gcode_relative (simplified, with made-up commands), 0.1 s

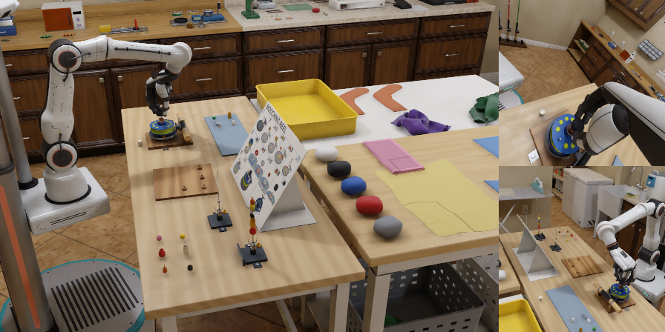R 499 83 140, 1 1 -100, -22 98 1, 27, tips 22 41 176, 34 90 178, 9 89 178, -14 61 79, -31 59 72. Base. Camera -268 -1876 999, 46 75 -48, 85 -53 -2

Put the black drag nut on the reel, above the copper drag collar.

G91 G1 X0.8 Y-0.3 Z-2.5 A0.0 B0.0 C0.0 S12.4
